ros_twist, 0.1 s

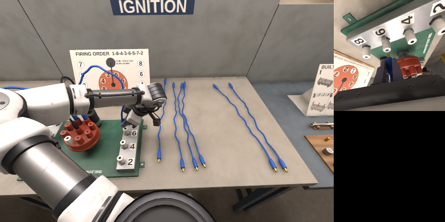R 656 166 129, 11 63 -77, -99 17 0, 15. Base. Head -2 47. Camera 250 -2 632, 68 -2 -73, -3 -100 0

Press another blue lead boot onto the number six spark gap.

twist: {linear: {x: 0.000, y: 0.000, z: 0.000}, angular: {x: 0.00, y: 0.00, z: 0.00}}
gripper: {position: 0.000}
cmd_vel: {linear: {x: 0.000, y: 0.000}, angular: {z: 0.00}}
head: {pan: 0.00, tilt: 0.00}
